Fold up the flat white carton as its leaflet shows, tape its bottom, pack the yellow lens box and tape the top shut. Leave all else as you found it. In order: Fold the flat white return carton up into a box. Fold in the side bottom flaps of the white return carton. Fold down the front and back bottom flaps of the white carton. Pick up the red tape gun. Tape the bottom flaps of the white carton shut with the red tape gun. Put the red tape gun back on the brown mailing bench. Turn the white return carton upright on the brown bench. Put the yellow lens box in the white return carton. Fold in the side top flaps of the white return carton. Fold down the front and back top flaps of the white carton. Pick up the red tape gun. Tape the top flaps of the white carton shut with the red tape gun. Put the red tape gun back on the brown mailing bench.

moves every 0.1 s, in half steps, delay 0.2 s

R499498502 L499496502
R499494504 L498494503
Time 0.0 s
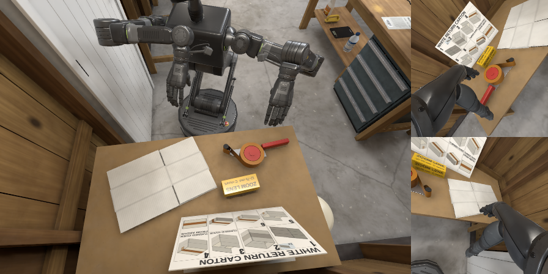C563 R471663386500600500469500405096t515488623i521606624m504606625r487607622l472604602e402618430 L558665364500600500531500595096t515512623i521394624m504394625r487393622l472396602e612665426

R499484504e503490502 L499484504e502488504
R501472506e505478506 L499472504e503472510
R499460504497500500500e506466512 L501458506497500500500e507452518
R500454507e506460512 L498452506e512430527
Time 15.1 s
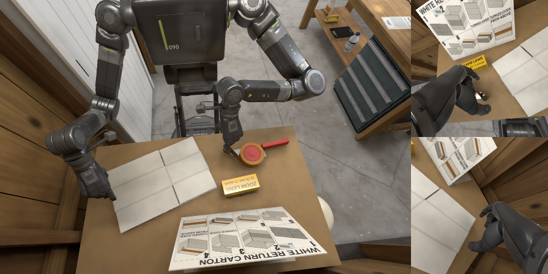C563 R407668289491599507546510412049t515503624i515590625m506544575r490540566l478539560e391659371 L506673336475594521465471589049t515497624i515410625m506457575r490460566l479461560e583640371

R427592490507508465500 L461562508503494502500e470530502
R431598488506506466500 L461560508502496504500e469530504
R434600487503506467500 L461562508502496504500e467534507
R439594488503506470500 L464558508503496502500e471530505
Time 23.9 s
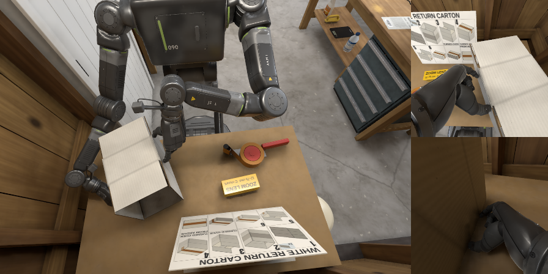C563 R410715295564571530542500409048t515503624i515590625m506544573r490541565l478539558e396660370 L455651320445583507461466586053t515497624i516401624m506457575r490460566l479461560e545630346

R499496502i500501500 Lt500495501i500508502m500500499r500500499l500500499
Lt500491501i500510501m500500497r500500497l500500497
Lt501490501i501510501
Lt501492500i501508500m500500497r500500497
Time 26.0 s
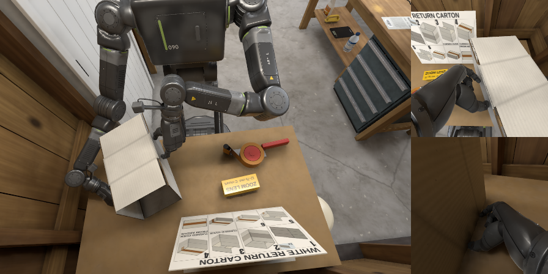C563 R410715295564571530542500409050t515503625i515591625m506544574r490540566l478539559e396661370 L455651320445583508461466586036t515489625i516418626m506457567r490459560l479459555e546628345

Rt501501499 Lm500500502r500500502
R502492504494500498500 L503502502503498502500t500503500i500498500m500500503r500500503l501501502
R501472506483500492500 L504514501509496512500i500498500m500500503r500500503l501501502
R500452510473500486500 L508530499513492520500m500500503
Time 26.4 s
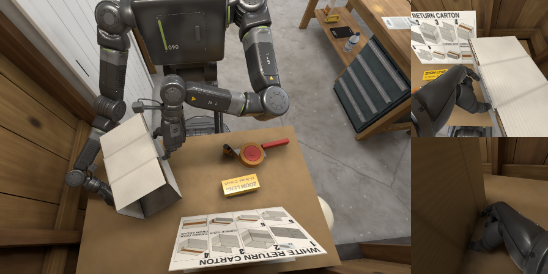C563 R410715295564571530542500409050t515503624i515591625m506544574r490540566l478539559e396661371 L455651320445583508461466585044t515494625i515412626m506456568r490459561l478460555e546629345

R499438512465500483500 L511544499515490524500t500498500i500502500
R499434512462500484500 L511552499516490525500t501493500i500507500m500500499r500500499l500499499
R498436509463500482500t500499500 L510560497517492523500t502488500i501512500m500500497r500500497l500499498
R498438509463500482500t501499501 L510564497517492523500t501504499i500496499m500500503r500500502l500500502e532544540
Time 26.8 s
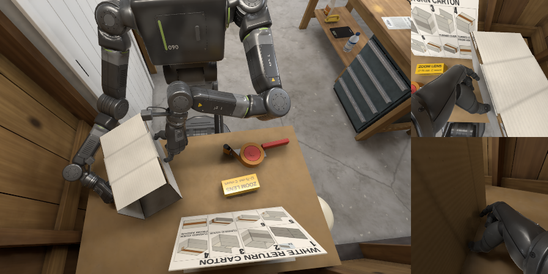C563 R410705296570570516541479411049t515504624i515591625m506544574r490540566l478539559e397666378 L455657320434574512462454580045t514495625i515412626m506456571r490459563l479461557e551637351

R498448509468500483500 L510560497516492522500t501509499r500500502l500501503e529538538
R500468507480500490500 L508536499509494515500t501512499r500499503l500501504
Lt501508499i500496500r500500502
R503496502498500499500t501501500
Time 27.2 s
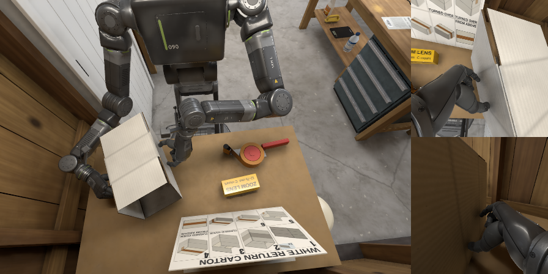C563 R410694297577564500537455419051t514502625i515591625m506544574r490540566l478539559e399668381 L456668319423562516466439572047t514496624i515411625m506457573r490459564l479461558e557645358

L500498503t501502500
Lt501499500r500501501
Rt501502500 Lt501498501
R500494503497500498500 L503504502500500503500t501497501
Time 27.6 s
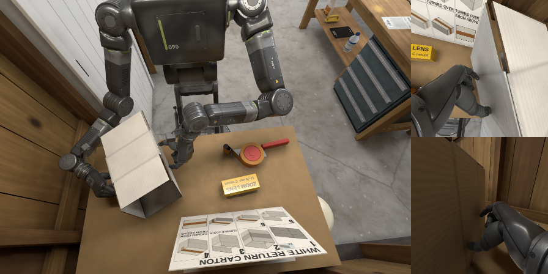C563 R410694297578563499537453420050t514502625i515591625m506544574r490540566l478539559e399668381 L457669319422561516466439571054t515502624i515409625m506456574r490459566l478461560e557645358

R500486503491500495500t502502500 L503514502504498505500t501496501
R498476503482502491500 L504532501507496510500
R498468506474502488500 L506548499509494515500t502496500
R500466507470500487500 L510556497511492516500
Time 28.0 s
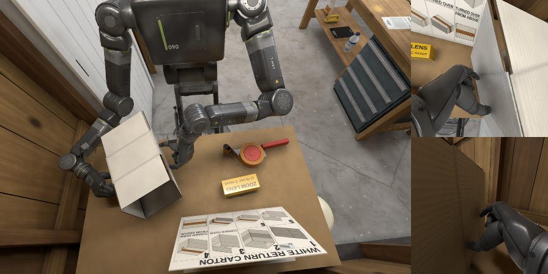C563 R410692297580560496535448422049t515503624i515591625m506544574r490540566l478539559e400668381 L457672319420558516468436570052t515499624i515409625m506456574r490460566l478461560e558647360

R501468508470500487500 L510554497509494512500t502497500
R504470508476500489500 L505542496
R508470506486500492500 L498522499
R511456506 L491506498
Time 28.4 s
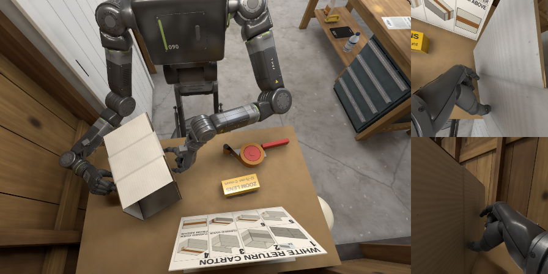C563 R409686298584552484530431434049t513503624i515591625m506544574r490540566l478539559e401669382 L458682318415550517471429565050t514498624i515409625m506456574r490460566l478461560e559652366

R511430506t505501500e498508519 L490498497t503497501
R514408508t507502500e494508521 L488496496500498500500t504497501
R520398510t508503500 L485492496t506496501
R526406512t510504501 L479480494
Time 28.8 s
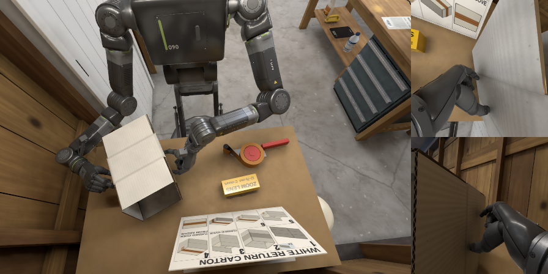C563 R410674298584551483530429436052t509500623i515591625m506544574r490540566l478539559e401670384 L457683317415550517471429565051t510499624i515409625m506456574r490460566l478461560e558653365

R532432514t514503501 L475462491t512495501
R530458513t506502501 L474446488t507498500e476476469
R532478514t500500501e502508524 L473434486t504501500e474470465
R533488516t497499500e497510530 L470430487e470470464
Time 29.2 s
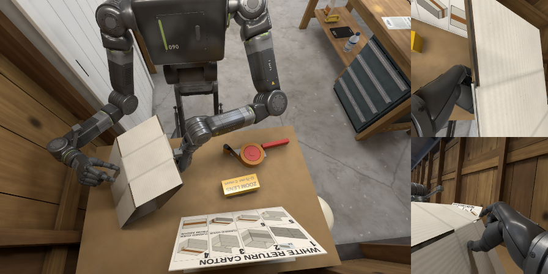C563 R415660300585550483530429436048t520504624i515591625m506544574r490540566l478539559e403671386 L452678316415550516471429564045t518493625i515409625m506456574r490460566l478461560e554651362

R532496517e496510532 L469434488t501503500e467472467
R527498514t497498500e500508523 L476448492t500504500
R517498511t498498500 L487468497t499504500
R500506503e490500507 L506496502t499504499
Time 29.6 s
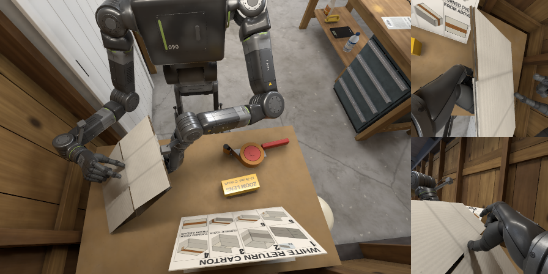C563 R421659303585550484529429436049t517504624i515591625m506544574r490540566l478539559e403673391 L446666313415550516470429564046t518494625i515409625m506456574r490460566l478461560e548645355

R479522491t498499500e477492497 L526522512t499504499
R464542485 L541540519t499503499
R457556480 L546552523
R461566482t501500500 L544556521t499502500
